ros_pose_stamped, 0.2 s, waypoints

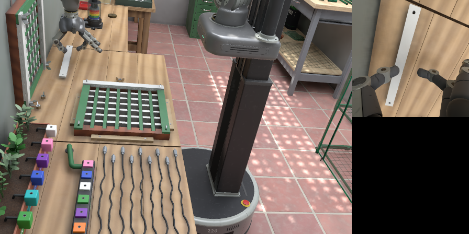R 700 -236 838, -1 -11 -99, -96 -27 4, 42, tips 0 -39 164, 30 124 157, 0 26 160, -30 121 161. Base. Camera 484 1468 1600, -16 -83 -54, -99 10 13
pose: {position: {x: 0.7001, y: -0.2359, z: 0.8382}, orientation: {x: 0.796, y: -0.602, z: 0.028, w: 0.048}}
gripper: {position: 0.0415}
thumb: {thumb_x: 0.0000, thumb_y: -0.0386, thumb_z: 0.1636}
index: {index_x: 0.0303, index_y: 0.1245, index_z: 0.1573}
middle: {middle_x: 0.0000, middle_y: 0.0262, middle_z: 0.1602}
ring: {ring_x: -0.0303, ring_y: 0.1207, ring_z: 0.1606}
base: {forward: 0.0000, left: 0.0000, turn_left: 0.000}

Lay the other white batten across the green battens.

pose: {position: {x: 0.7085, y: -0.2303, z: 0.8379}, orientation: {x: 0.775, y: -0.630, z: 0.016, w: 0.037}}
gripper: {position: 0.0331}
thumb: {thumb_x: 0.0000, thumb_y: -0.0301, thumb_z: 0.1577}
index: {index_x: 0.0303, index_y: 0.1238, index_z: 0.1575}
middle: {middle_x: 0.0000, middle_y: 0.0259, middle_z: 0.1602}
ring: {ring_x: -0.0303, ring_y: 0.1242, ring_z: 0.1573}
base: {forward: -0.0001, left: 0.0000, turn_left: 0.000}
